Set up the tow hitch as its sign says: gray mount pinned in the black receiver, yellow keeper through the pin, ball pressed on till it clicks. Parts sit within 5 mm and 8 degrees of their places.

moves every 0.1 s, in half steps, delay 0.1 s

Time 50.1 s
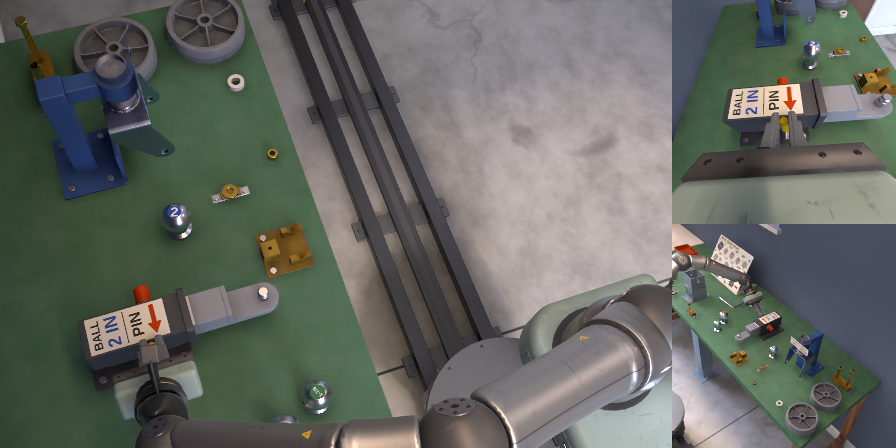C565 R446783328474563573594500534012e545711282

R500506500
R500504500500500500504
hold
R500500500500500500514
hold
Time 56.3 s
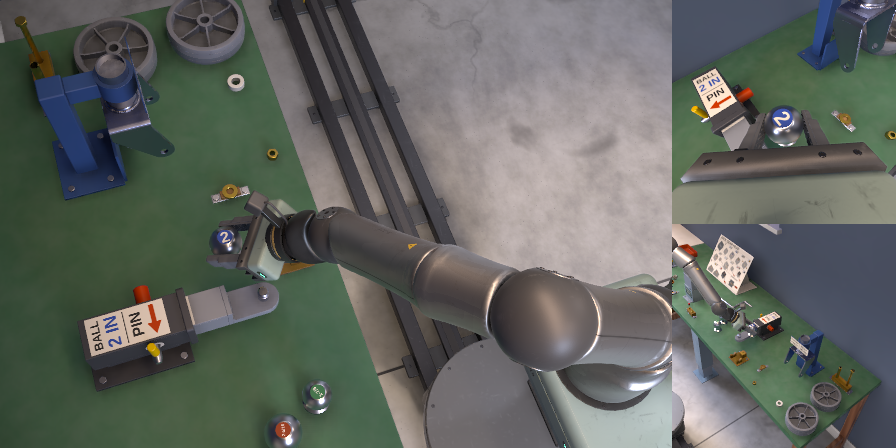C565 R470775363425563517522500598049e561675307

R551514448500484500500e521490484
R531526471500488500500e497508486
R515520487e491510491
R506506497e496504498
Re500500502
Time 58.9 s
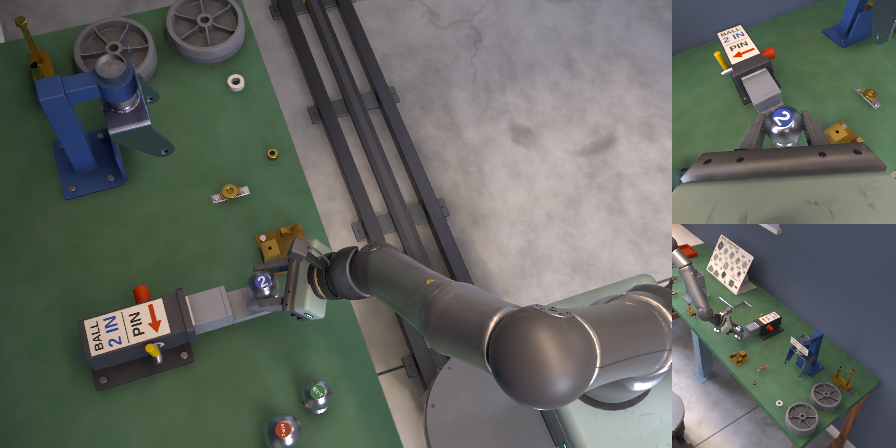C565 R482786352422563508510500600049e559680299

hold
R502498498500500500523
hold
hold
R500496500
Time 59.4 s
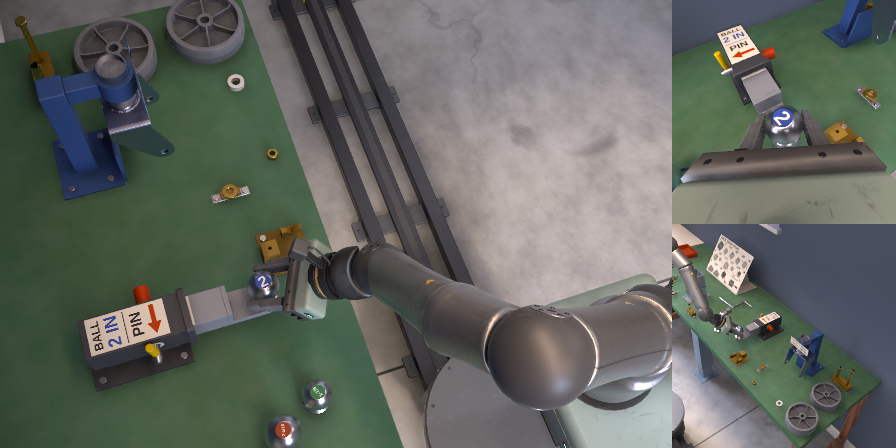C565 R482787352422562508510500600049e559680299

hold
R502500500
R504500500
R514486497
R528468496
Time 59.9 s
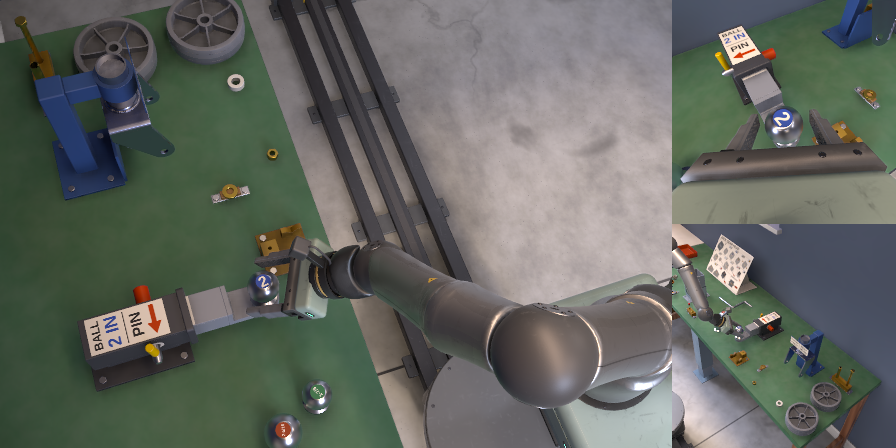C565 R483785352422562507509500600072e559679299

R543450496
R553438495
R557434493
R553438495
R541452496
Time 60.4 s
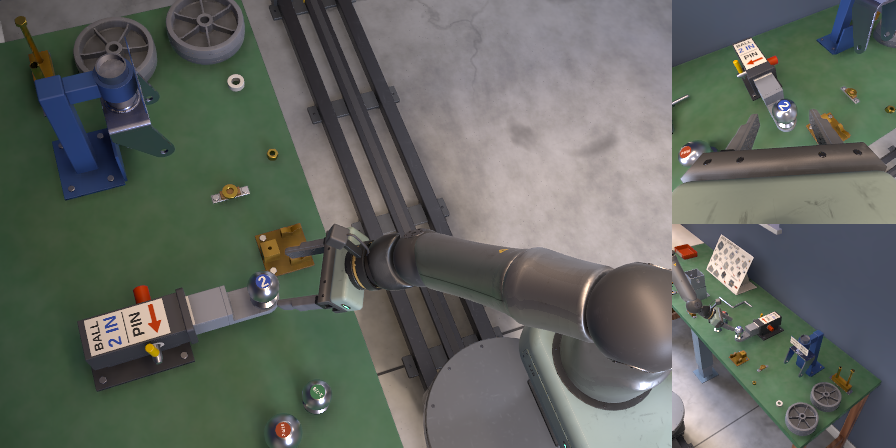C565 R496770350422562507509500600072e578664305

R528468496
R514484497
hold
hold
hold
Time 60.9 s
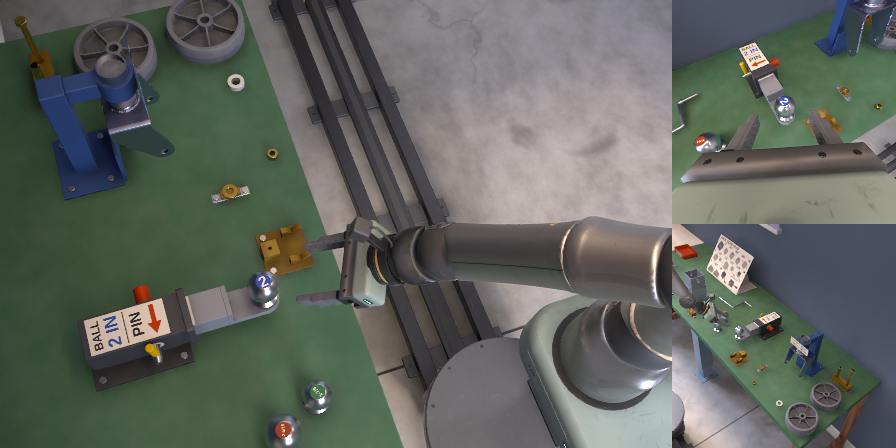C565 R501764350422562507509500600072e593657312

hold
hold
R498500502
hold
hold
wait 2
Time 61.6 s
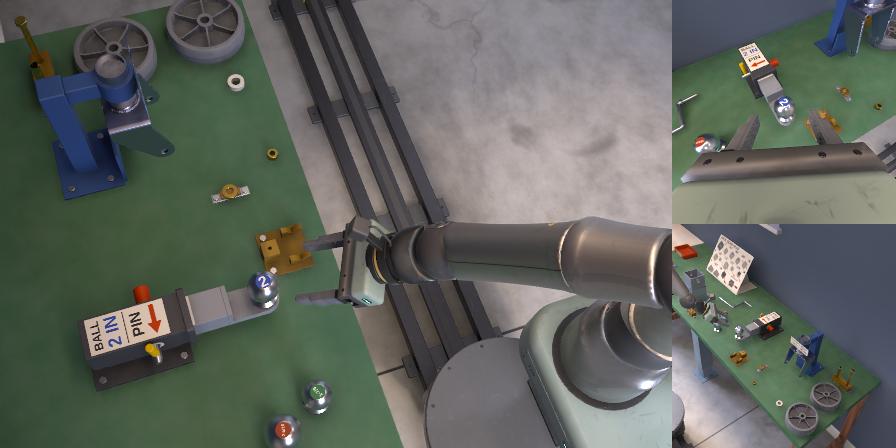C565 R501764350422562507509500600072e593657312

hold
hold
hold
hold
hold
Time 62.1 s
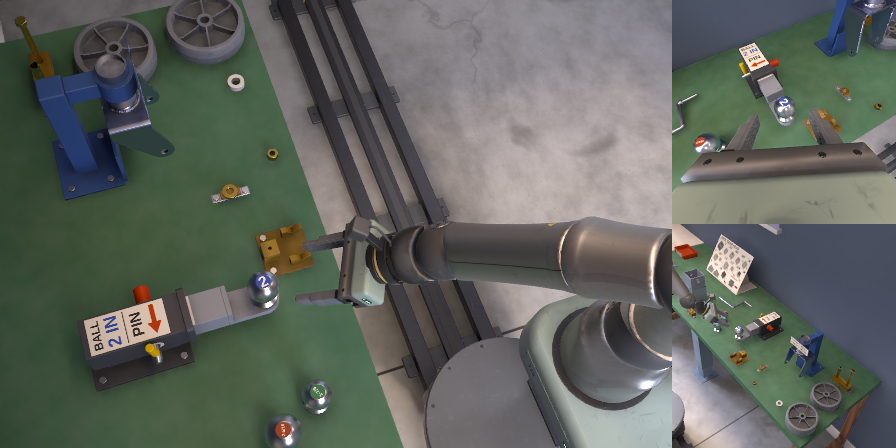C565 R501764350422562507509500600072e593657312

done
